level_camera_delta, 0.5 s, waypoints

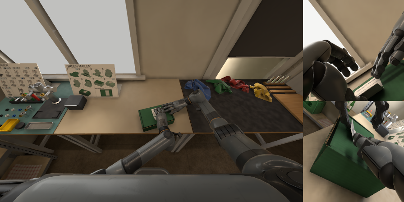R 178 694 429, -23 97 -1, -97 -23 -10, 29, tips 58 103 74, 33 143 96, 6 153 101, -22 144 97. L 61 632 368, -16 71 69, 14 71 -69, 49, tips 17 -14 123, 27 -80 125, 6 -80 124, -16 -80 121. Base. Head 0 52. Camera 1548, 0 79 62, 100 0 0

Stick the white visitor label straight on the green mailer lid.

R482516495500500500499t500500500i500499500r500499501 L500501501500500500502t500502500i500500500m500500500r500500500 B500500500 E500500
